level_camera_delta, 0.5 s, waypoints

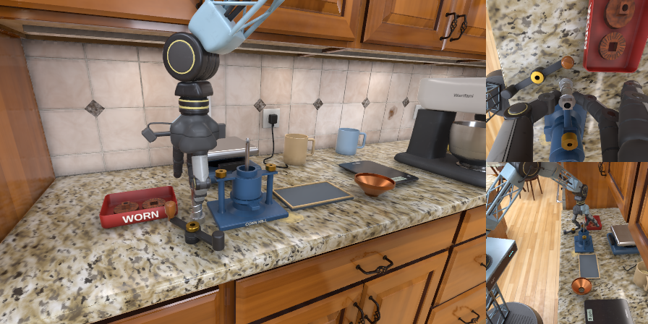R -102 235 499, -2 100 5, -36 -5 93, 15, tips 0 -21 175, 30 108 170, 0 18 176, -30 115 165. Camera 1234, 0 31 95, 100 -2 0

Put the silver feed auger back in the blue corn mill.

R500446500500500500485t500529485i500501499m500457475r500485510
